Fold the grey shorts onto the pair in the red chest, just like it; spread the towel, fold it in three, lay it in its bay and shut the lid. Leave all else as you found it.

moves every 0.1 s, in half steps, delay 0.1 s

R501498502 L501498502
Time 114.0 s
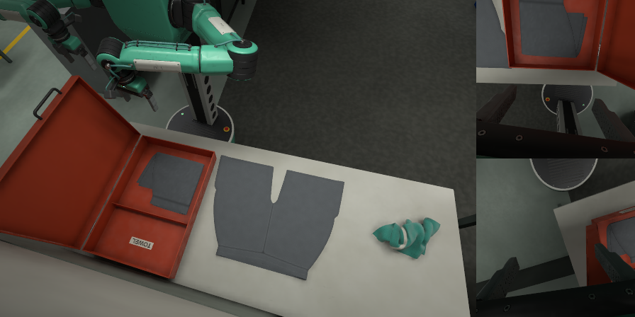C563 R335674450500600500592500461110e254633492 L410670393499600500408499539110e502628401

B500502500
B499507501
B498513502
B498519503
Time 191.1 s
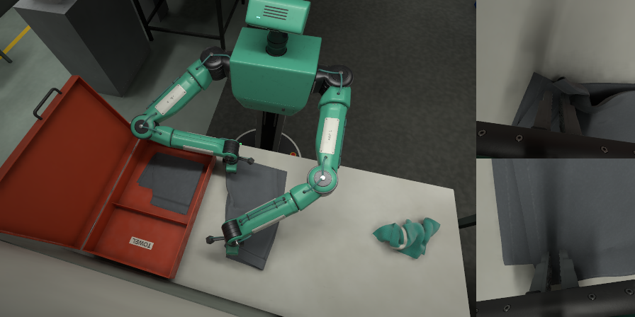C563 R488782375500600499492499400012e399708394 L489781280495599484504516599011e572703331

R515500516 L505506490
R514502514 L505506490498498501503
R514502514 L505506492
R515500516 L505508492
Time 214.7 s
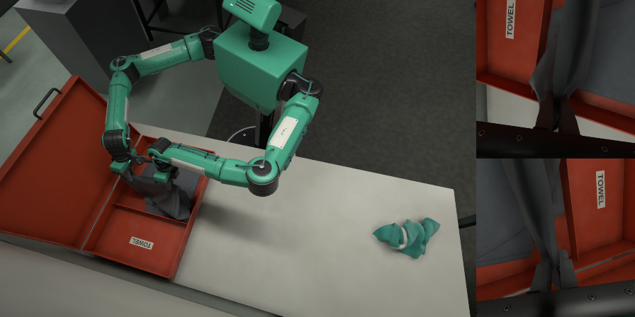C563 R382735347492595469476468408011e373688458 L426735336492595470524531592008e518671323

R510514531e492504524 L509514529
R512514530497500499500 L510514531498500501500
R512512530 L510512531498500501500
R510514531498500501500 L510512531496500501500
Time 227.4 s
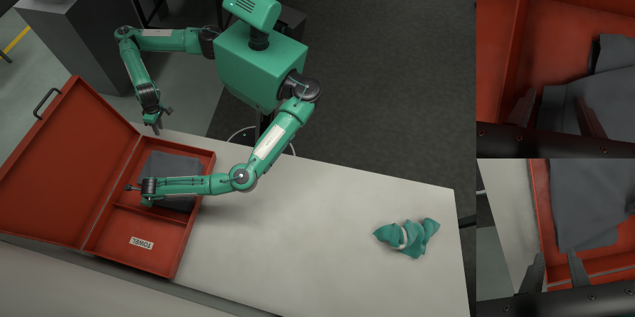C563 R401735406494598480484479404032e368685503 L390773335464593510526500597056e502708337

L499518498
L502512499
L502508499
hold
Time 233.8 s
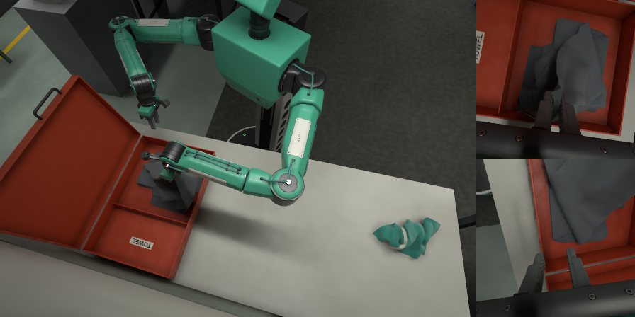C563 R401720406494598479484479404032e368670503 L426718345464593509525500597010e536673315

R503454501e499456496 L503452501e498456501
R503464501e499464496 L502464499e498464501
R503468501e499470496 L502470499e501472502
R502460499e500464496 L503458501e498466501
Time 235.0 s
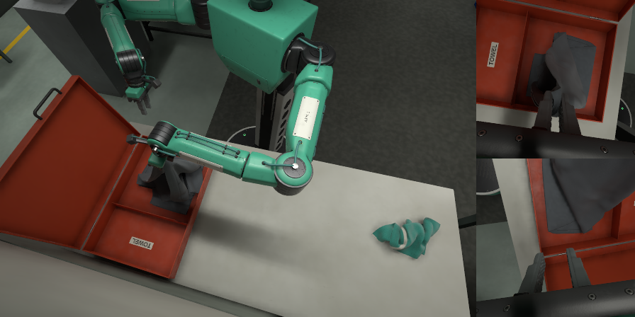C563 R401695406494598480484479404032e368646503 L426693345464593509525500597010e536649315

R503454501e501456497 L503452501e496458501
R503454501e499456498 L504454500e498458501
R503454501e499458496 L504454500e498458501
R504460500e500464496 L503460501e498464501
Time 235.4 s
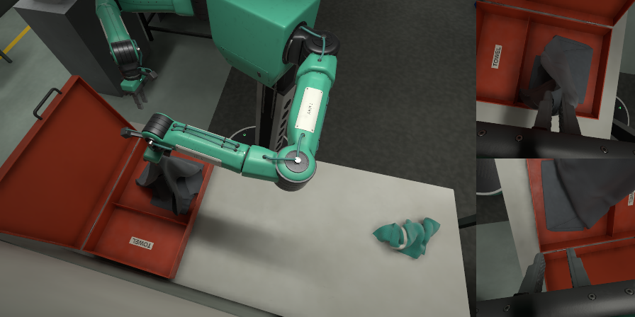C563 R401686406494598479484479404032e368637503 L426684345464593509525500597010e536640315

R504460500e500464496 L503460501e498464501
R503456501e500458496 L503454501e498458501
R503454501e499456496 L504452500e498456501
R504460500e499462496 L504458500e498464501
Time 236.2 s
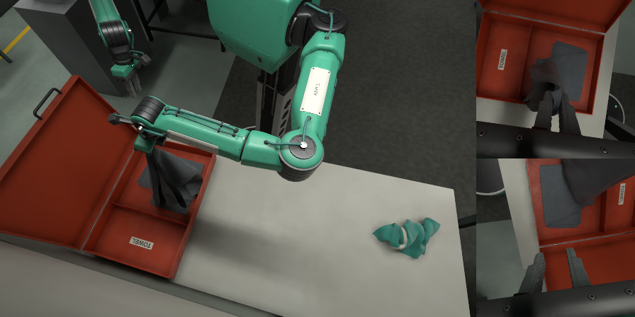C563 R401669406494598480484479404032e368620503 L426667345464593509525500597010e536622315

R504492500 L504490500e500498500
Le500502500
hold
hold
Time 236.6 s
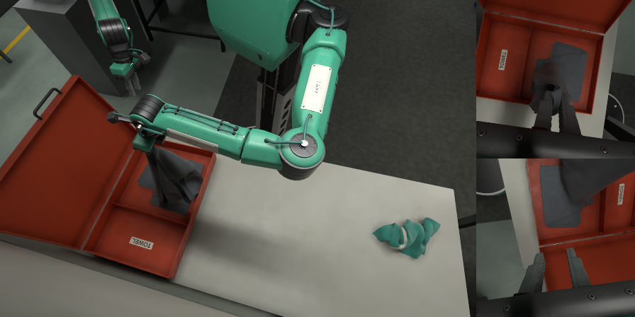C563 R401668406494598479484479404032e368617503 L426666345464593509525500597010e536620315

hold
hold
hold
hold
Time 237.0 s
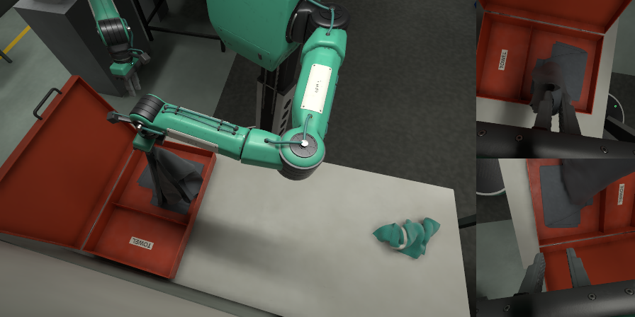C563 R401668406494598480484479404032e368617503 L426666345464593509525500597010e536620315

hold
hold
hold
hold
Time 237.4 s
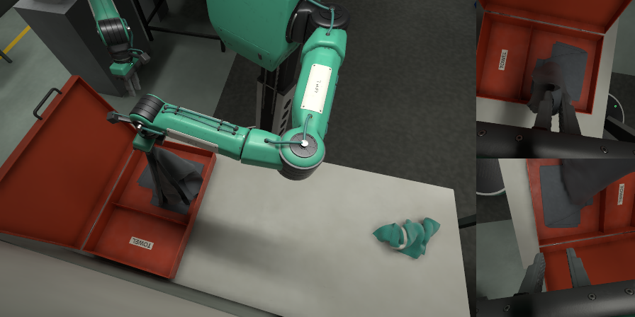C563 R401668406494598480484479404032e368617503 L426666345464593509525500597010e536620315

hold
hold
hold
hold
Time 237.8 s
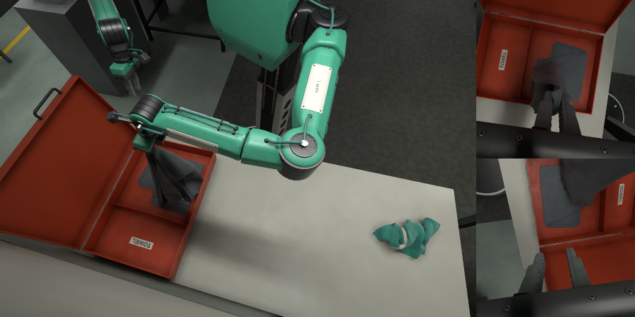C563 R401668406494598480484479404032e368617503 L426666345464593509525500597010e536620315

hold
hold
hold
hold
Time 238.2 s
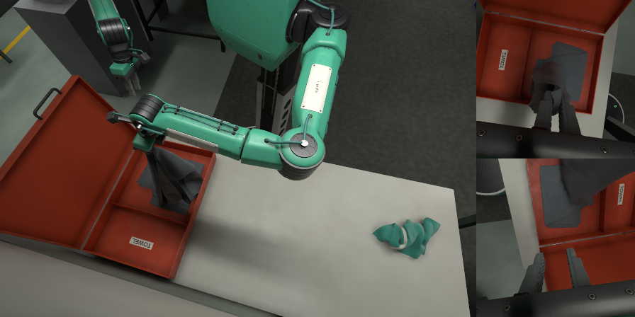C563 R401668406494598480484479404032e368617503 L426666345464593509525500597010e536620315

hold
hold
hold
hold
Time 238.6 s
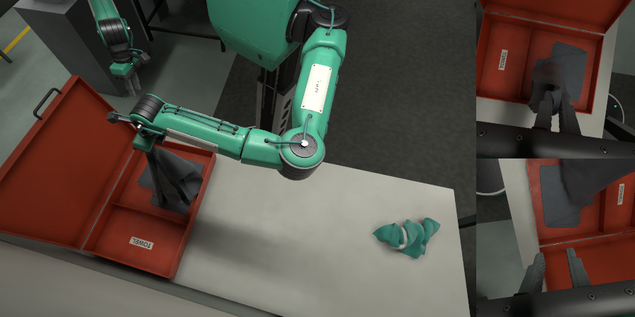C563 R401668406494598480484479404032e368617503 L426666345464593509525500597010e536620315

hold
hold
hold
hold
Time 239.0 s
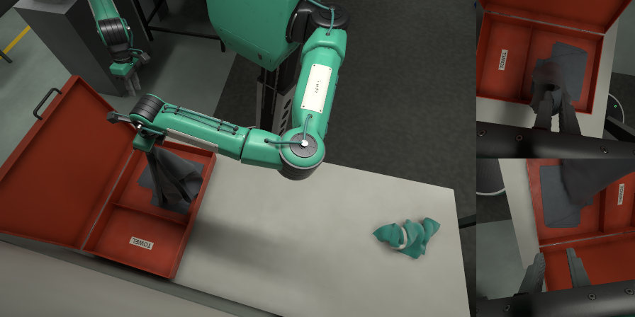C563 R401668406494598480484479404032e368617503 L426666345464593509525500597010e536620315

hold
R505494507499502496506 L505490502
R506490510497506493511 L505484502
R509486518493510488500 L505476502502500499500
R511484522492514484505 L506470504
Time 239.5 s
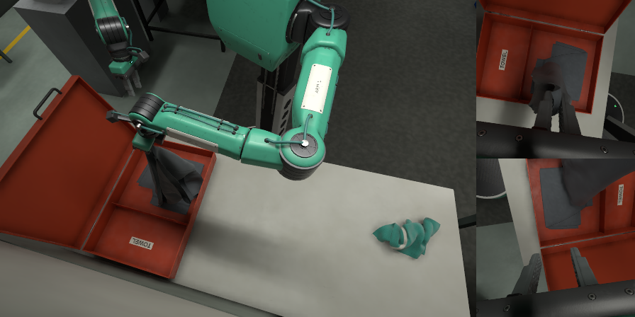C563 R402667407497598479481478404043e368617505 L426665345464593509525500597010e536619315

R512480525490518480500 L508462505501500497500
R515476526487520477505 L510458505502500495500
R514476529486522475500 L511456502
R513474527487522473505 L513458501501500497500
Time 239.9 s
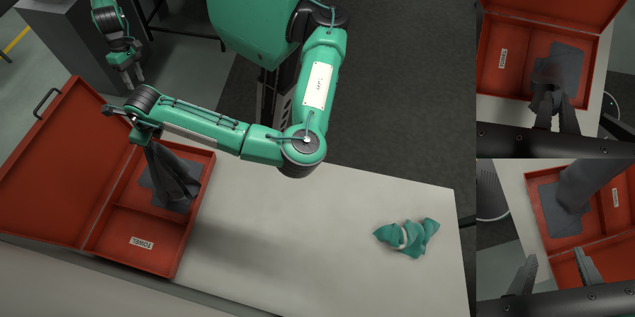C563 R404663413509595469463474411053e372617521 L427656346466593511525498597010e535615315

R514474525487520473500 L516458502503500497500
R513474523486520475506 L517458500503500497500e498478501
R512476519488522475500 L517458500503500497500e503474501
R511476517488522475505e524500551 L518460502503500497500
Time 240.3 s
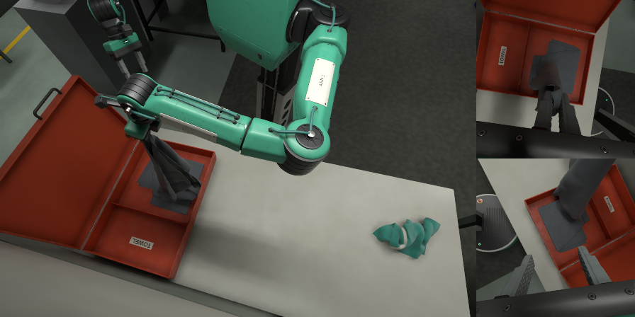C563 R406657418521588457444475421064e377617535 L430647346468594513525495597010e536610315

R510474513486520475500 L518460502
R509474512486520475505 L520458501501500497500
R510478509485518474500 L522466500500500496500
R507474506483514474505 L519462499
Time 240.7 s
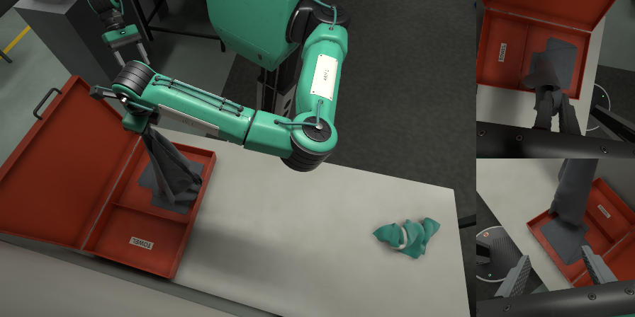C563 R407652421530578445428480434074e384615546 L433639346470595514525494597010e538605315

R506474504480508476500 L522462500
R508474503478504476505 L523464499497500499500
R508474503477504475500 L525466497496500500500
R508474503477504475506 L528464495
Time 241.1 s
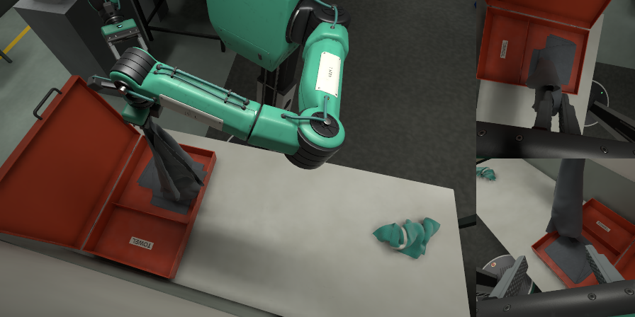C563 R407648422538564433421485440084e388614552 L436633346471595513525494597010e540603315

R507472502476504477500 L531466497498498501500
R507472502476502477505 L531466497496498500500
R505474502477502475500 L535466495
R503474503477504475505 L535468497496500500500
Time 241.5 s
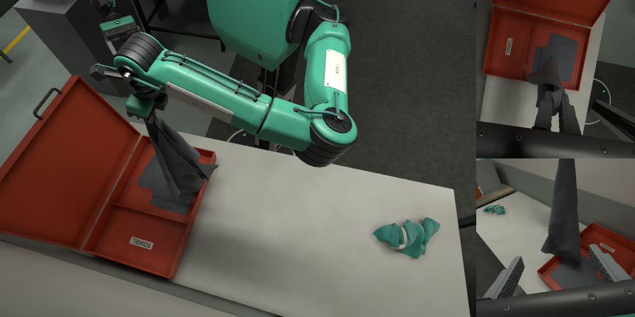C563 R408641423548540422417490445095e394613559 L443625345471595509524498597010e545598314

R503474503475504475500 L537470496
R505474502476504477505 L536468494498500501500
R504476500479504480500 L535472495498500501500
R504478499485502482505 L530478495497498499500
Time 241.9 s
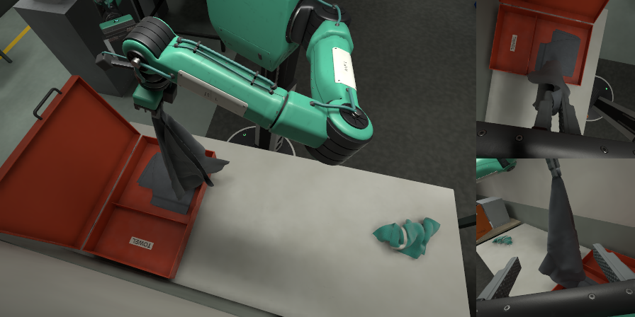C563 R408637423550519416415496448105e396613561 L449619345471595508524499597010e550596314

R502484499488502485500 L523484498
R503490501490502491500 L514488499498500501500
R503494501 L510492498
R504496500499500498500
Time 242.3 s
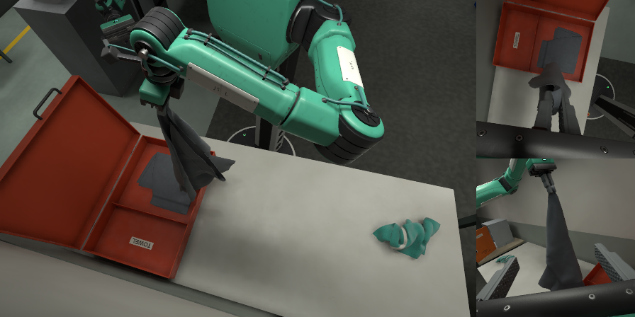C563 R408634423550505413413500450110e396613561 L453616344471596506523501597010e553595314

hold
hold
hold
hold
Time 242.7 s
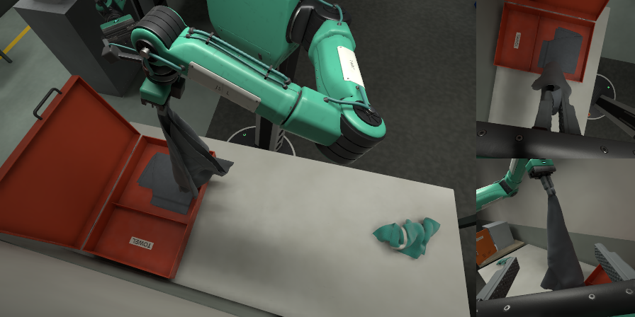C563 R408633423550505414413501450110e396613561 L454616344471596506523501597010e553595314

R505500502
R507500502
R507498502
hold
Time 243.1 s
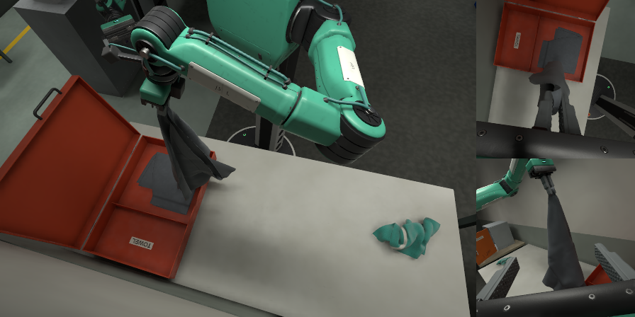C563 R408634423550505414413501450110e396613561 L454616344471596506523501597010e553595314

hold
hold
hold
hold
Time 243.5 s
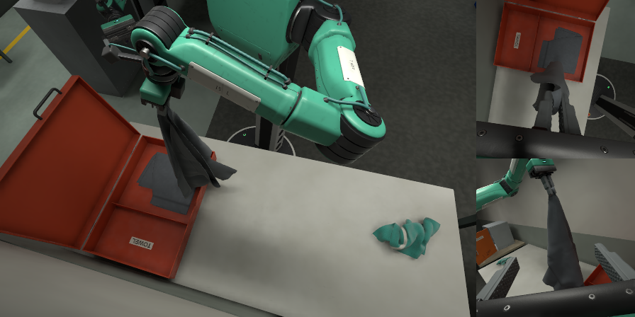C563 R408634423550505414413501450110e396613561 L454616344471596506523501597010e553595314

hold
hold
hold
hold
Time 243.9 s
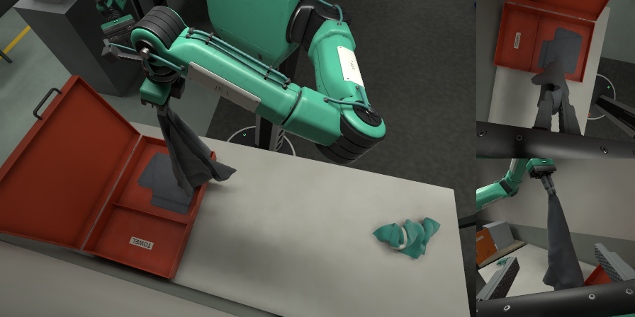C563 R408634423550505414413501450110e396613561 L454616344471596506523501597010e553595314

hold
hold
hold
hold
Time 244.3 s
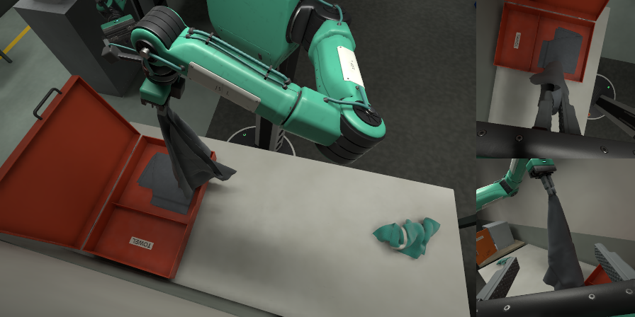C563 R408634423550505414413501450110e396613561 L454616344471596506523501597010e553595314

hold
hold
hold
hold
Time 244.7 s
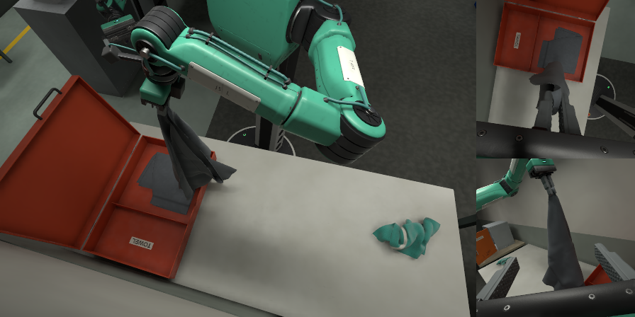C563 R408634423550505414413501450110e396613561 L454616344471596506523501597010e553595314

hold
hold
hold
hold
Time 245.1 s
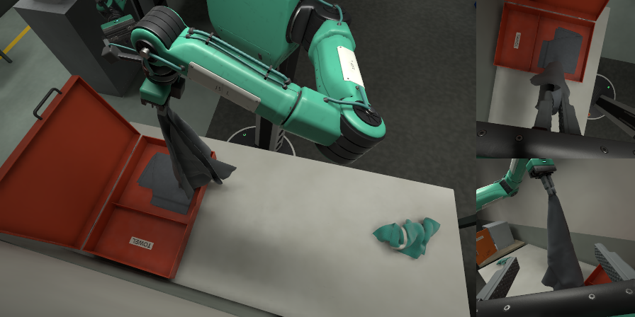C563 R408634423550505414413501450110e396613561 L454616344471596506523501597010e553595314

hold
hold
hold
hold
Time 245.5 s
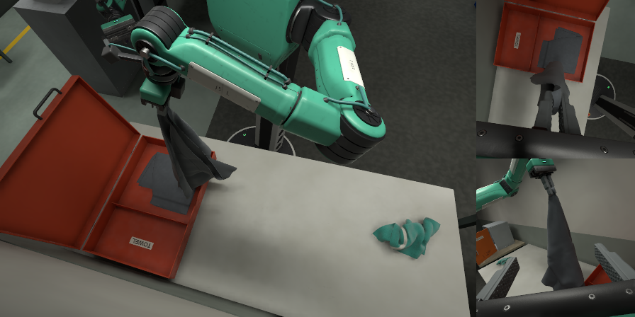C563 R408634423550505414413501450110e396613561 L454616344471596506523501597010e553595314

hold
hold
hold
hold
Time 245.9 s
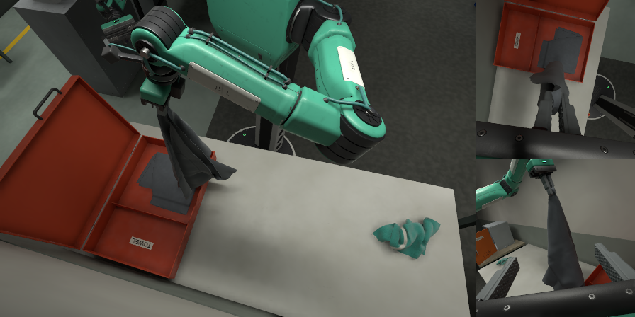C563 R408634423550505414413501450110e396613561 L454616344471596506523501597010e553595314

hold
hold
hold
hold
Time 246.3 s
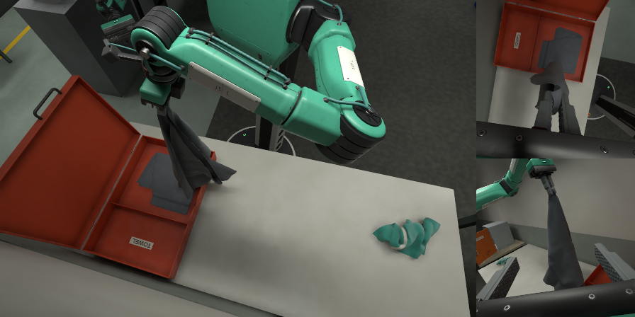C563 R408634423550505414413501450110e396613561 L454616344471596506523501597010e553595314

hold
hold
hold
hold
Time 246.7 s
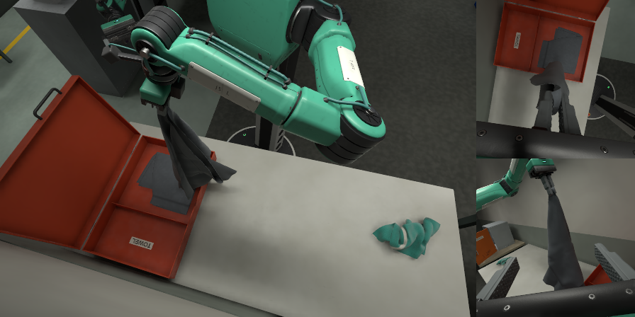C563 R408634423550505414413501450110e396613561 L454616344471596506523501597010e553595314

hold
hold
hold
hold
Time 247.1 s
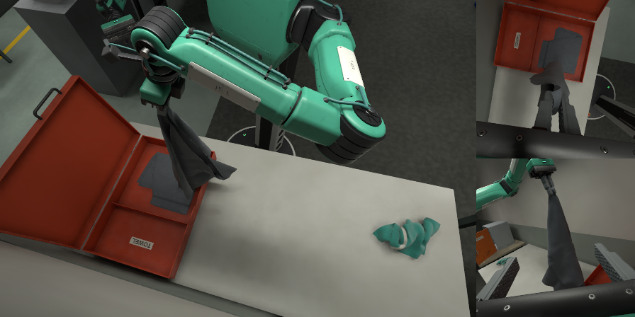C563 R408634423550505414413501450110e396613561 L454616344471596506523501597010e553595314

hold
hold
hold
hold
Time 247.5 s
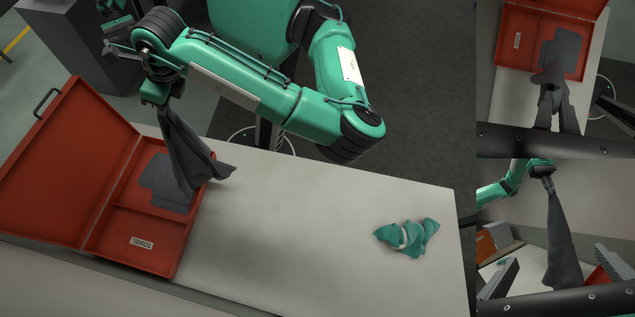C563 R408634423550505414413501450110e396613561 L454616344471596506523501597010e553595314

hold
hold
hold
hold
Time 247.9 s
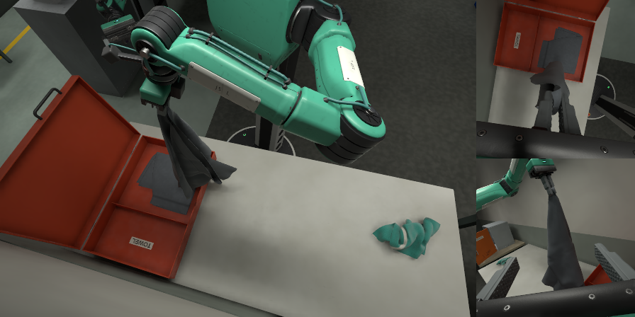C563 R408634423550505414413501450110e396613561 L454616344471596506523501597010e553595314

hold
hold
hold
hold
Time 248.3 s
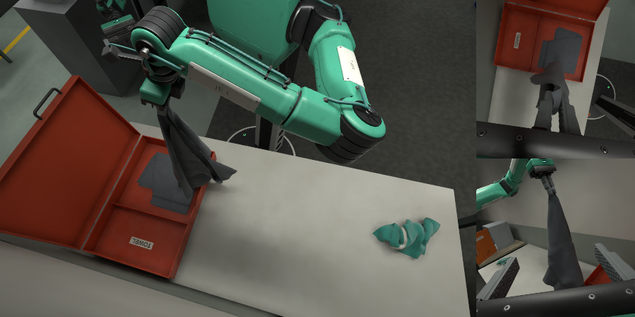C563 R408634423550505414413501450110e396613561 L454616344471596506523501597010e553595314

hold
hold
hold
hold
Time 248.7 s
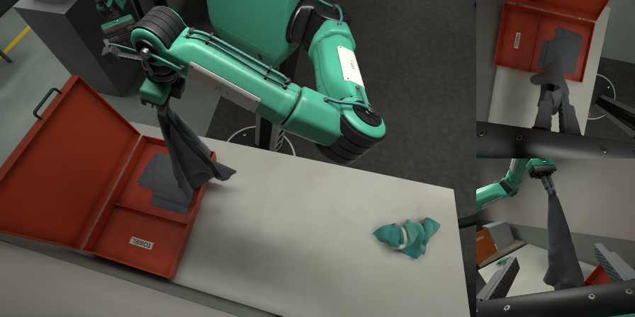C563 R408634423550505414413501450110e396613561 L454616344471596506523501597010e553595314

L503494501500496500500
L502490499501492502500
L499486498503486501500
L499484496503482501500
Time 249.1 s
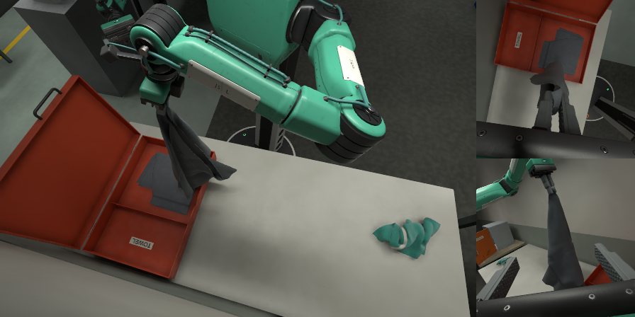C563 R408634423550505414413501450110e396613561 L453614343470595505517500599010e553594314

L497482497503476501500e495484504
L496478495503472503500e498480505
L496476495503472503500
L496478495503472503500
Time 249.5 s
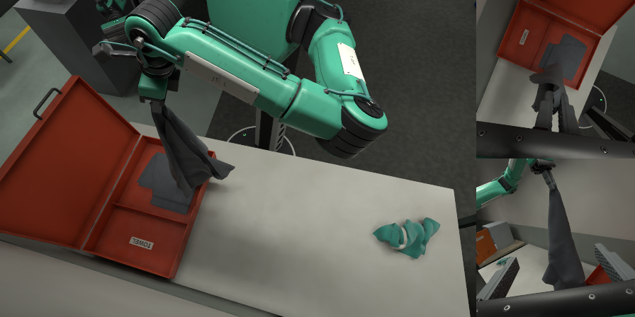C563 R408634423550505414413501450110e396613561 L451611342469595501497498600009e552590315

L496478495503472503500
L498478494505472502500
L498478494505472502500
L499478496503472501500
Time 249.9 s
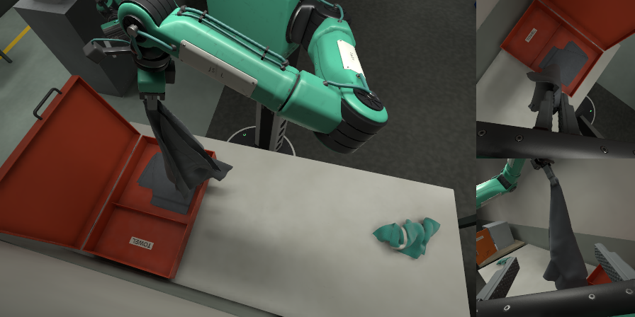C563 R408634423550505414413501450110e396613561 L450606341467595497476494597009e551587316

L500478496503470501500
L500480496503470503500
L501480497503472503500e494482507
L501478497503472503500e495478508
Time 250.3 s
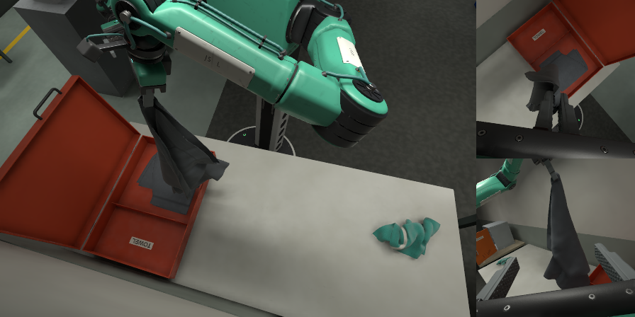C563 R408634423550505414413501450110e396613561 L449602340468594492455492589008e550583317

L501478497503472503500e492482507
L501480497503472503500e492484507
L503480497505472502500e492482507
L503480497504470500500
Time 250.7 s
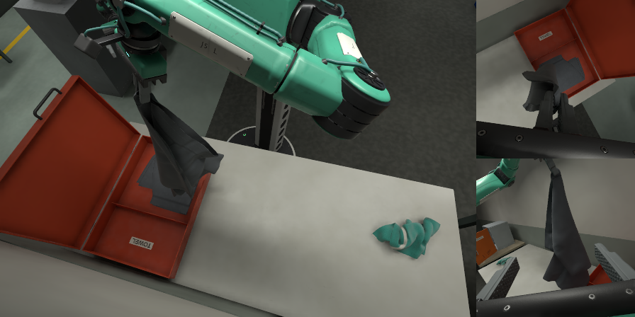C563 R408634423550505414413501450110e396613561 L448599339468594488436488576005e549579319

L504480499503470501500
L504482500503472503500
L506480500505472507500
L506480498504472509490
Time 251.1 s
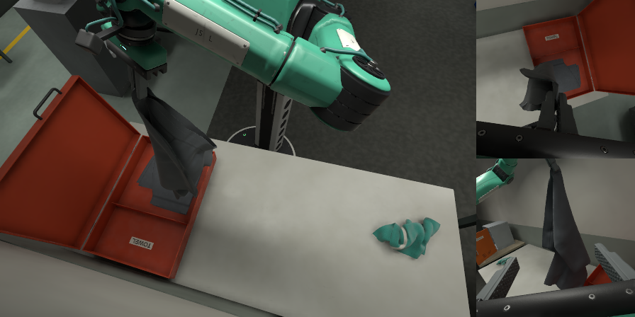C563 R408634423550505414413501450110e396613561 L448595339470594485423485562005e548576320

L506480498504470509500
L504480500504470509500
L504480500504472509500
L504480500504472509500
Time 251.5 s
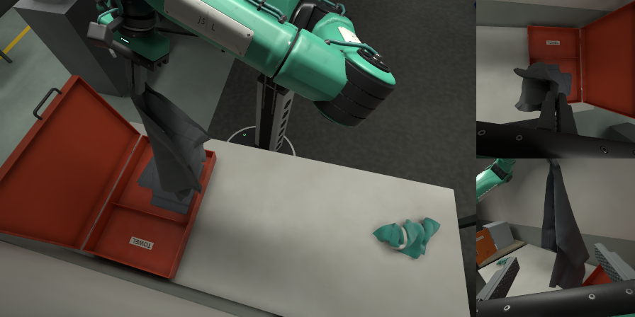C563 R408634423550505414413501450110e396613561 L448592338467592480412478543004e549574321

L506480500504470509500e505484507
L506482500504470509500e505484507
L508482499504470511500e500488506
L508482499504470511500e502488506
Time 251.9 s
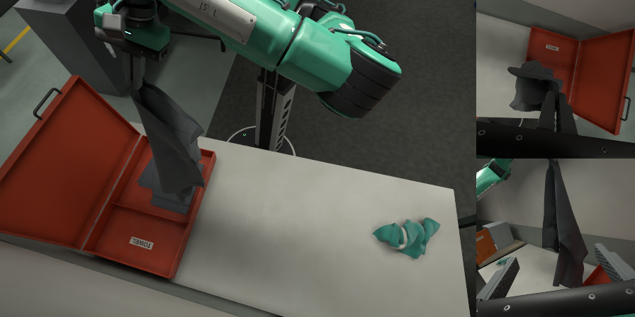C563 R408634423550505414413501450110e396613561 L448588338466591476407471522004e550571322

L508482499504472509500
L509480501504472509500
L509480501504470509500
L511482500504470509500
